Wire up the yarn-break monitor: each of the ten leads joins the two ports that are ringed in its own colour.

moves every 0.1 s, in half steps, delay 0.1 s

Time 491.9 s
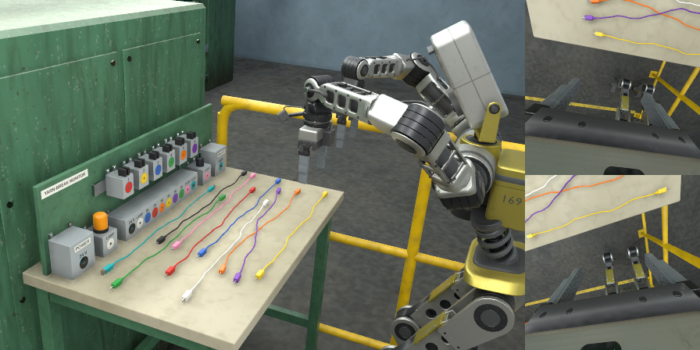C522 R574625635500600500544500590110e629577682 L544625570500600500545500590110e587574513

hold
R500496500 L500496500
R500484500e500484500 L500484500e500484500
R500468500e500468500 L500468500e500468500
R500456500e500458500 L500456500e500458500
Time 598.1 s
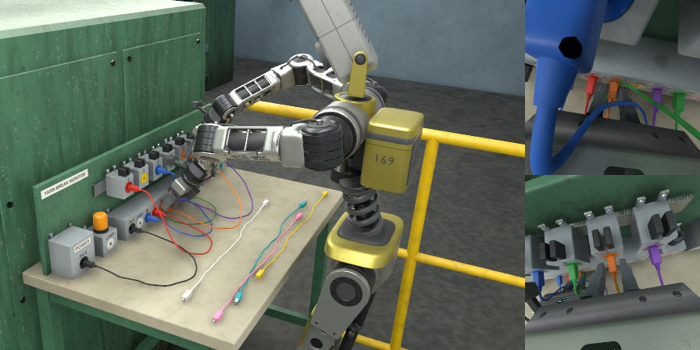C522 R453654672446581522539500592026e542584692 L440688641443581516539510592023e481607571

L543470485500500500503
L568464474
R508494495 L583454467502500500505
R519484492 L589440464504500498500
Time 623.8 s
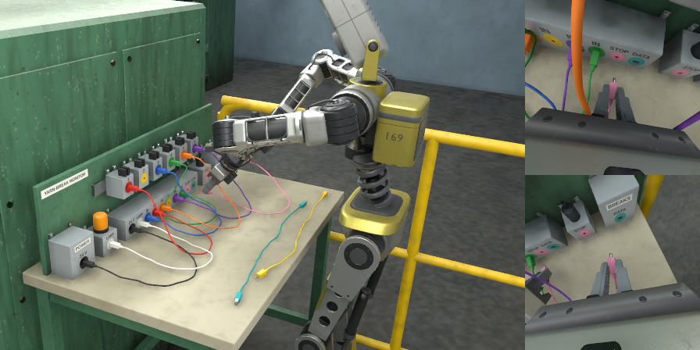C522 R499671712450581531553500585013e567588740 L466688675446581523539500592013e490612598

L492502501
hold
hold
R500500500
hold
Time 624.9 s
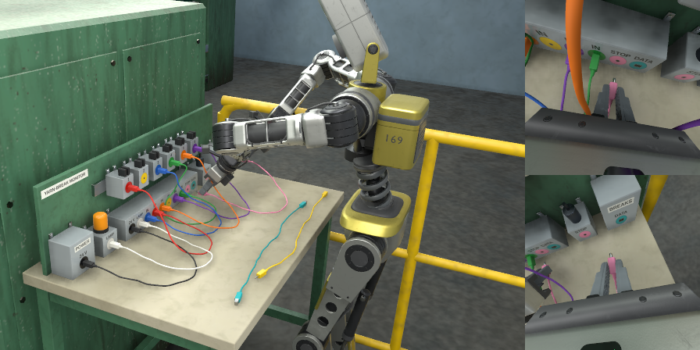C522 R499671712450581531552500585013e568588740 L466689675446581523538500592013e490613598

L477498509
L467498514
L464498516
L467500514
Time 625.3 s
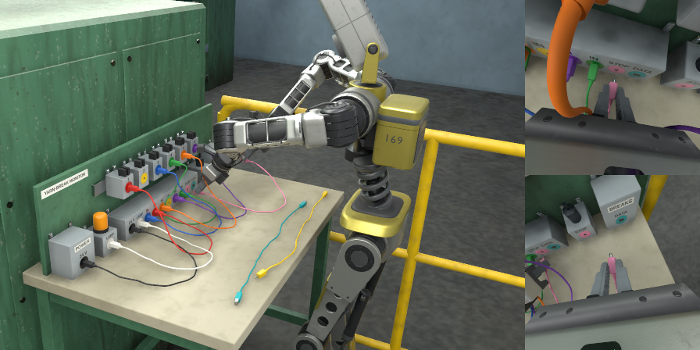C522 R499671712450581531552500585013e568588740 L459689677446581523538500592013e491613600

L475500511
L481500508
L479500508
L475500509
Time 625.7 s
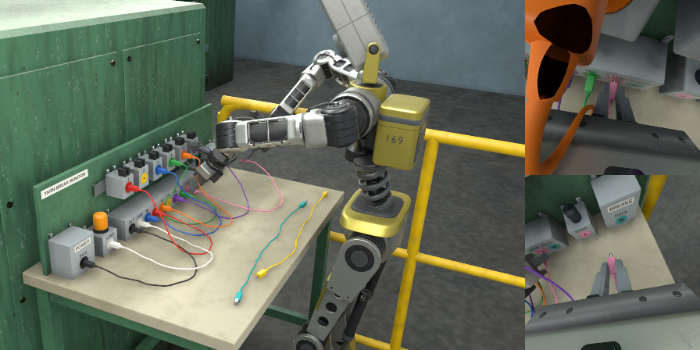C522 R499671712450581531552500585013e568588740 L456689679446581522538500592013e492613602

L475500509
hold
L479500508502500504500
L488500503
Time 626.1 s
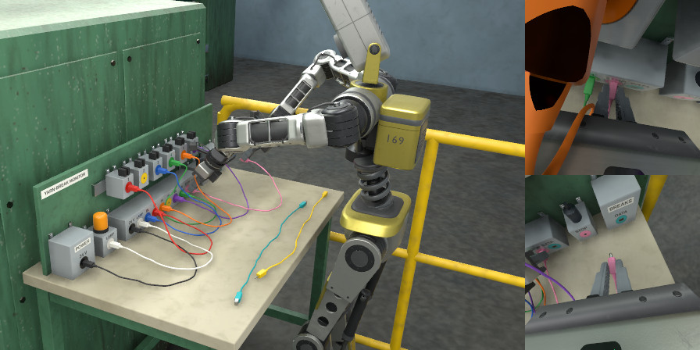C522 R499670712450581531552500585013e568588740 L456689679447582522539500592013e492613602

L500500498
L502500498
hold
L502500500
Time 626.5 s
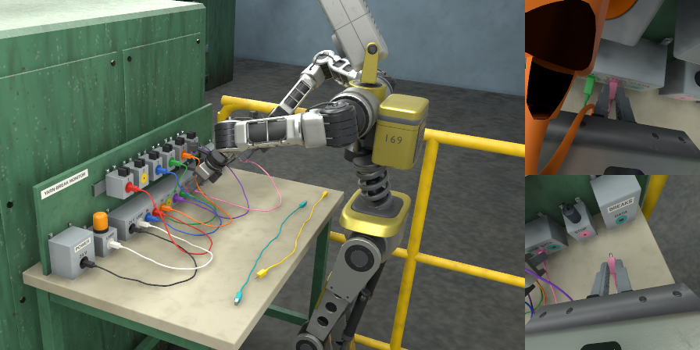C522 R499671712450581531552500585013e568588740 L456689679446581523539500592013e491613601

hold
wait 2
L502500500500500500513
hold
hold
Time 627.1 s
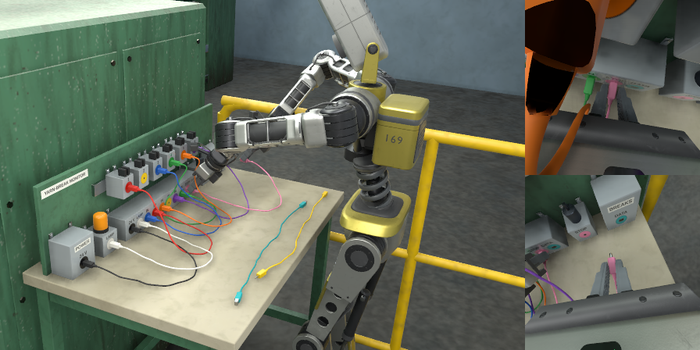C522 R499671712450581531552500585013e568588740 L456689679446581523539500592026e491613601

L500500498
R490506497500496500500 L508492495
R473514489500492500500 L521482492
R456530481500488500500 L533472472
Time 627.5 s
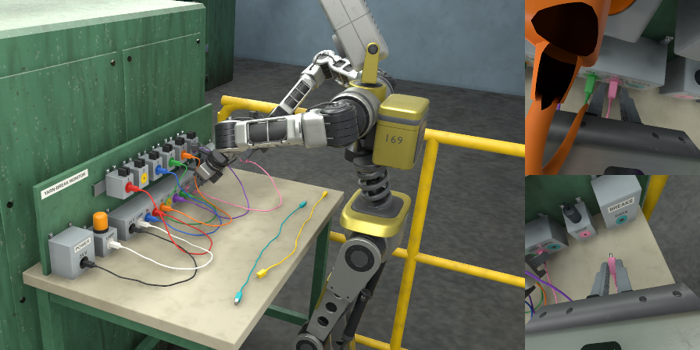C522 R497672712449581530551500586013e566589739 L457687678446581523539500592026e490612600

R441550476500486500500 L542466443
R441558478500486500500 L541460415498500500503
R448554486498488500500 L539456399
R459542493498492502500 L539440403
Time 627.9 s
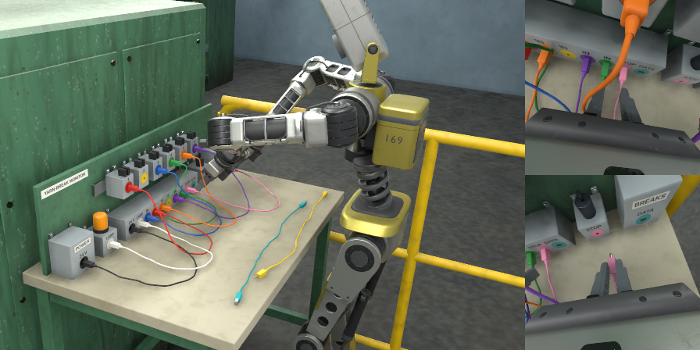C522 R485682707447581525542500591013e557596733 L466680665445581523539500592029e485605584

R470532497500494502500 L544414425500498498500
R482520498 L541404431500490498500
R494510499 L531416416500476500500
R500502500 L516442392498462500500
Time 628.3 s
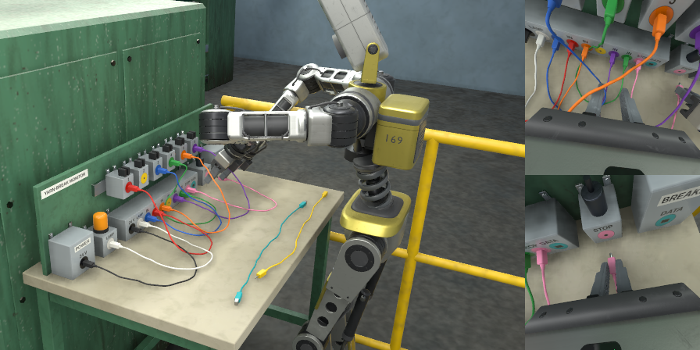C522 R480688707445581523539500592013e554600730 L474662648445581521534499594029e483595569

L502468373498448500500
L493486362498440500500
L488492358500438500500
L489492368500444500500
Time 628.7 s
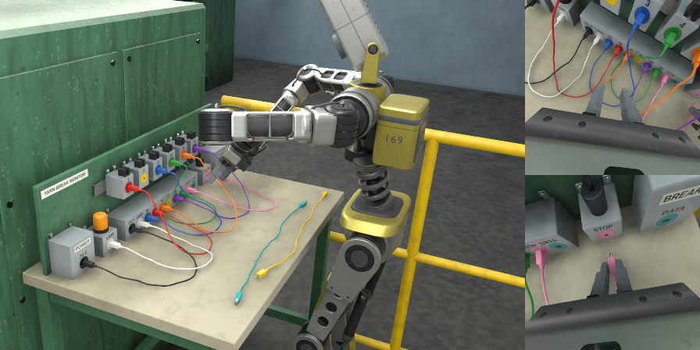C522 R480688707445581523539500592013e554600730 L475656621441581499498500600029e486593552

L494496390498452498500
L496498428498466498500
L496500468
L499500492
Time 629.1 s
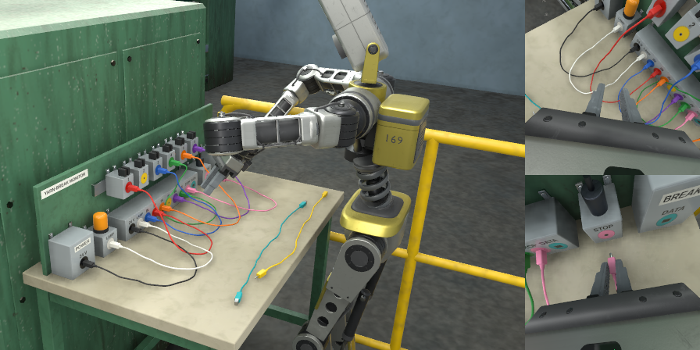C522 R480688707445581523539500592013e554600731 L474655601445581482468500595029e490594542

hold
hold
R486500504
R475498509
R465498512
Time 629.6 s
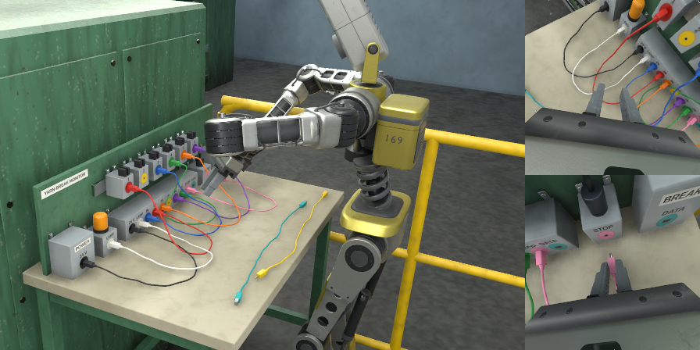C522 R478688707445581523539500592013e553600730 L474655601445581481468500595029e489594542

R461498514
R465500512
R473500509
R479498508
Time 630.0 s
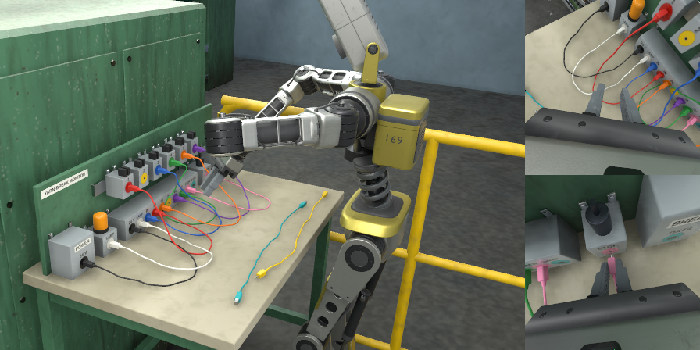C522 R471688710446581523539500592013e550600727 L474655601445581481468500595029e489594542

R477500511
R473500511
R471500513 L496502500
R475500511
